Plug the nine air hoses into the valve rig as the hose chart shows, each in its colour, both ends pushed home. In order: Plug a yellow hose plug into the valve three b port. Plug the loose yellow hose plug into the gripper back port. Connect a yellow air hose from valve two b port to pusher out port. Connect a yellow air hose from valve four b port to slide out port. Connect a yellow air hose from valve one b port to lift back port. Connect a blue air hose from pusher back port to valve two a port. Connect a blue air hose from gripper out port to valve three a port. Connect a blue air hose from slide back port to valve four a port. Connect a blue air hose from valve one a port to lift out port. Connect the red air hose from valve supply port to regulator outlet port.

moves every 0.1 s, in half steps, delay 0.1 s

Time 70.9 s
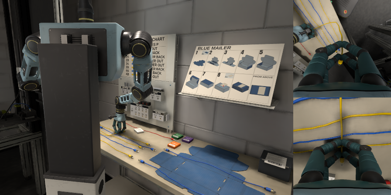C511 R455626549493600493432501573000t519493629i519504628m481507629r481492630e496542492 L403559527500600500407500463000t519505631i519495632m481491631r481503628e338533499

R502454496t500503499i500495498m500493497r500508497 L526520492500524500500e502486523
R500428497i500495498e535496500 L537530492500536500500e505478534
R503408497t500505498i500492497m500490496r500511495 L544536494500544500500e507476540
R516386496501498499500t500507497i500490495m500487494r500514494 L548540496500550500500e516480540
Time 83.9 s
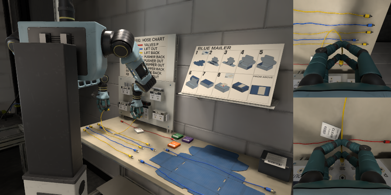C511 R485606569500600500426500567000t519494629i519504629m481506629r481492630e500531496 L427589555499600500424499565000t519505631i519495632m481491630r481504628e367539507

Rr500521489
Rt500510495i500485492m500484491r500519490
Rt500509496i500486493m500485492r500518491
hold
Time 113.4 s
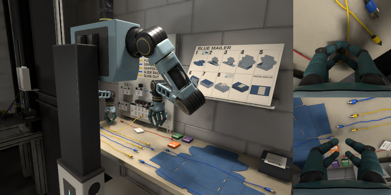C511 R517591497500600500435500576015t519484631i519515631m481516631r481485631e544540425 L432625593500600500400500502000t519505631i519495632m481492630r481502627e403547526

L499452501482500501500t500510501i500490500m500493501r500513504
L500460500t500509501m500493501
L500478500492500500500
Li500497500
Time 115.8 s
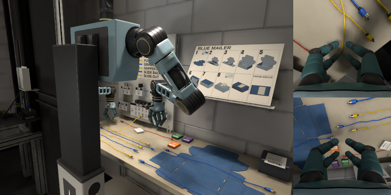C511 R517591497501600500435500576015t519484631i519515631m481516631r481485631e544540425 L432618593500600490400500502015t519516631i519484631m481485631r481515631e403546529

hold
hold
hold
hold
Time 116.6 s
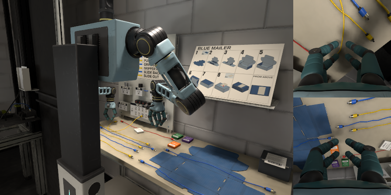C511 R517591497501600500435500576015t519484631i519515631m481516631r481485631e544540425 L432617593500600490400500502015t519516631i519484631m481485631r481515631e403546529

L500482503500524500500
L503466509500550500500
L505450514500574500500e488486522
L505444517500582500500
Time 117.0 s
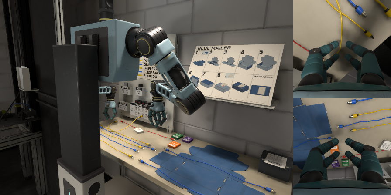C511 R517591497501600500435500576015t519484631i519515631m481516631r481485631e544540425 L432615594499600490401500515015t519516631i519484631m481485631r481515631e402545531

L507446519500580500500
L505454517499568501500
L504470510497544500500
hold
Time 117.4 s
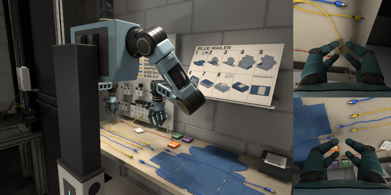C511 R517591497501600500435500576015t519484631i519515631m481516631r481485631e544540425 L433606598494600492419500559015t519516631i519484631m481485631r481515631e400542535

hold
hold
hold
hold
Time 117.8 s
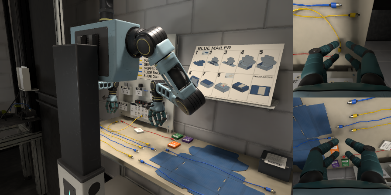C511 R517591497501600500435500576015t519484631i519515631m481516631r481485631e544540425 L433604598494599492425501566015t519516631i519484631m481485631r481515631e399541536

hold
hold
hold
hold
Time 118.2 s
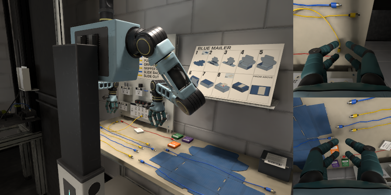C511 R517591497501600500435500576015t519484631i519515631m481516631r481485631e544540425 L433604598494599492425501566015t519516631i519484631m481485631r481515631e399541536

hold
L506536497503512500500
L510572496503522500500
L511594497503526500500
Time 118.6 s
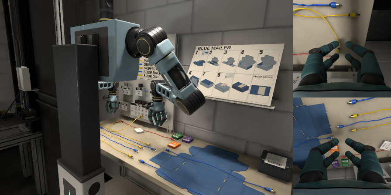C511 R517591497501600500435500576015t519484631i519515631m481516631r481485631e544540425 L433606598493599492426500567015t519516631i519484631m481485631r481515631e400541536

L510592496501520499500
L506576497
L503556497
L500532497503502500500
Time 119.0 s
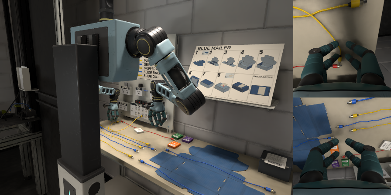C511 R517591497501600500435500576015t519484631i519515631m481516631r481485631e544540425 L435622598493599493435501576015t519516631i519484631m481485631r481515631e406541538

hold
hold
hold
hold
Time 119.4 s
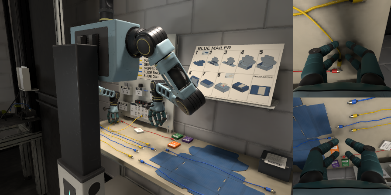C511 R517591497501600500435500576015t519484631i519515631m481516631r481485631e544540425 L435626598493600494435500576015t519516631i519484631m481485631r481515631e408541538

L500476497
L500450497
L500432497
L497434497
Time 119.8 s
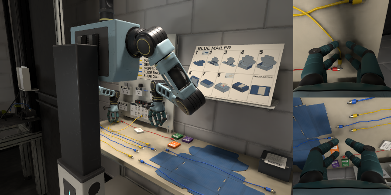C511 R517591497500600500435500576015t519484631i519515631m481516631r481485631e544540425 L435623598493600494435500576015t519516631i519484631m481485631r481515631e406541537

L499454496
hold
L501492499
hold
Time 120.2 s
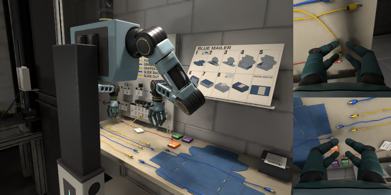C511 R517591497501600500435500576015t519484631i519515631m481516631r481485631e544540425 L435614598493600495435499576015t519516631i519484631m481485631r481515631e401541537

hold
L507528499499510501500
L513558502497518500500
L511568500497516500500
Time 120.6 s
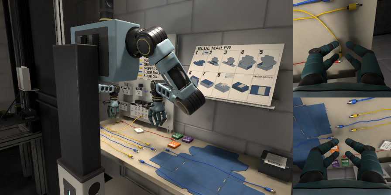C511 R517591497501600500435500576015t519484631i519515631m481516631r481485631e544540425 L435615598492600494436500577015t519516631i519484631m481485631r481515631e402541537

L507556499
L503534497
hold
hold
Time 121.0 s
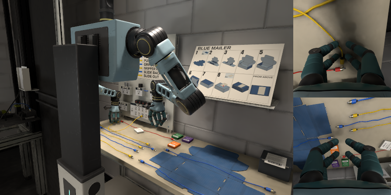C511 R517591497500600500435500576015t519484631i519515631m481516631r481485631e544540425 L437626599492599493442501581015t519516631i519484631m481485631r481515631e410540540

hold
hold
hold
hold
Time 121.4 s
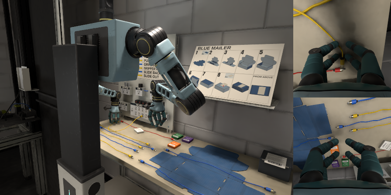C511 R517591496501600500435500576015t519484631i519515631m481516631r481485631e544540425 L437626599492599494442501581015t519516631i519484631m481485631r481515631e410540540

Lr500501501
Lt500496500i500504500m500503500r500497500
L499504499t500496499i500507498m500506498r500494498
L497506497t500491496i500515494m500514494r500486494
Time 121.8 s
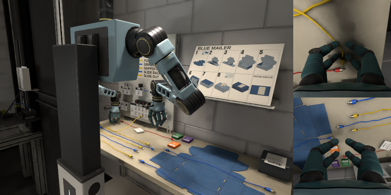C511 R517591497501600500435500576015t519484631i519515631m481516631r481485631e544540425 L437626599492599494442501581014t519515631i519485631m481485631r481515631e410540540

L497506497t500486494i500522490m500521490r500477490
Lt500489495i500516492m500516492r500482492
Lt500493497i500510495m500513494r500486494
Lt500495498i500508496m500511496r500488495
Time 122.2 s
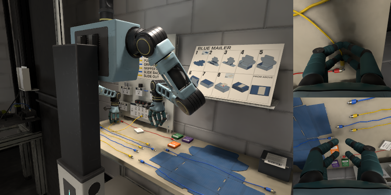C511 R517591497501600500435500576015t519484631i519515631m481516631r481485631e544540425 L437627599492599494442501581000t519507628i519496627m481493628r481508628e410540540

Lt500496499i500506497m500509497r500490496
hold
Lt500491497i500512494m500515493r500484493
Lt500489495i500515492m500517491r500481491
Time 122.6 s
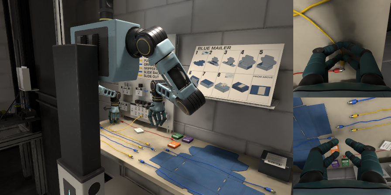C511 R517591496500600500435500576015t519484631i519515631m481516631r481485631e544540425 L437627599492600494442501581000t519508629i519496628m481493629r481508629e410540540

Lm500518491r500480490
Li500516492
Li500516491m500518490
hold
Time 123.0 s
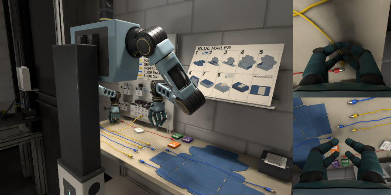C511 R517591496501600500435500576015t519484631i519515631m481516631r481485631e544540425 L437627599492600494442500581000t519507629i519496628m481493629r481508629e410540540

Lt500489495
hold
hold
Lr500480490
Lm500519490
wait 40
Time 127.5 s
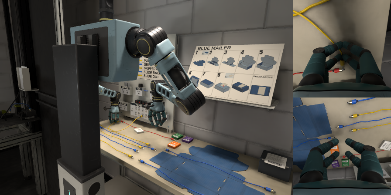C511 R517591497501600500435500576015t519484631i519515631m481516631r481485631e544540425 L437627599492600494442501581000t519507629i519496628m481493629r481508629e410540540

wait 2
L500500497
L500498497
L500496497
hold
L499492496
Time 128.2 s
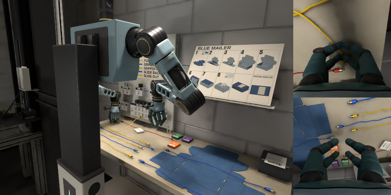C511 R517591497500600500435500576015t519484631i519515631m481516631r481485631e544540425 L437627599492599493442501581000t519507629i519496628m481493629r481507629e410540540

L499474496r500480489
L499452496
L499428496e471502489
L499408499
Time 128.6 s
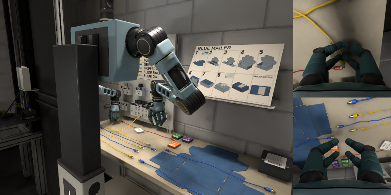C511 R517591497500600500435500576015t519484631i519515631m481516631r481485631e544540425 L437623599492599494442501581000t519507629i519496628m481493629r481507629e407541539

L500388497
L497378497
L499382496
L497396497
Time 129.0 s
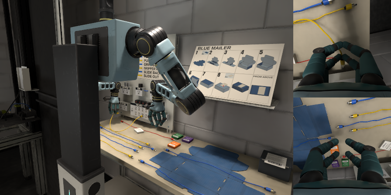C511 R517591497500600500435500576015t519484631i519515631m481516631r481485631e544540425 L437605599492600494442500581000t519507629i519496628m481493629r481507629e400540538

L500432497
hold
L500490497i500515492m500519490r500482490
Lt500494497i500510495m500513494r500487494
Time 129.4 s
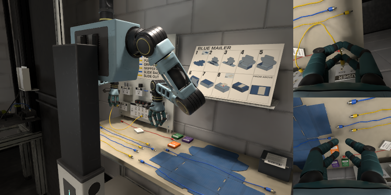C511 R517591497501600500435500576015t519484631i519515631m481516631r481485631e544540425 L437591599492600494442500582000t519507629i519496628m481493629r481507629e397538539

Lt500498500i500504499m500507498r500494498
Lt500499500i500502499m500505498r500495498
Li500503499
Lt500496499i500505498m500508497r500493497
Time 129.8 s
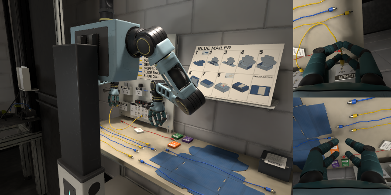C511 R517591497501600500435500576015t519484631i519515631m481516631r481485631e544540425 L436591599492599493442501581000t519508630i519495629m481492630r481508630e397538539

Lt500495498i500506497m500509496r500491496
Lt500494498i500508497m500510496r500490496
Lt500494497i500509496m500512495r500489495
Lt500493497i500510495m500513494r500487494
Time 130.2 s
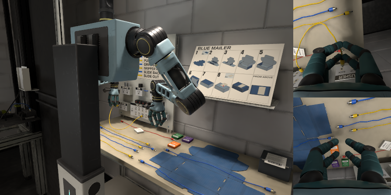C511 R517591497501600500435500576015t519484631i519515631m481516631r481485631e544540425 L436591599492599493442501581000t519507630i519495629m481492630r481507630e397538539

Lt500494498i500509496m500511495r500489495
Lt500497499i500504498m500506497r500494497
Li500504499r500494498
Lr500493498
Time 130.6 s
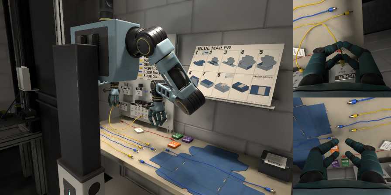C511 R517591497501600500435500576015t519484631i519515631m481516631r481485631e544540425 L436591599492599493442501581000t519507630i519495629m481492630r481507630e397538539

hold
Li500505498m500507497
hold
hold
B499496504
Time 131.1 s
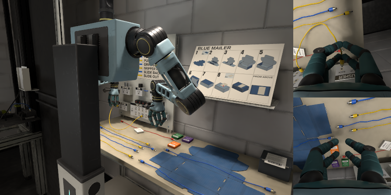C511 R517591497501600500435500576015t519484631i519515631m481516631r481485631e544540425 L436591599492599493442501581000t519507630i519495630m481492631r481507630e397538539

B495484516
L500496494i500506498m500508497r500493497 B491469531
Li500505498r500494497 B489458541
B488456542
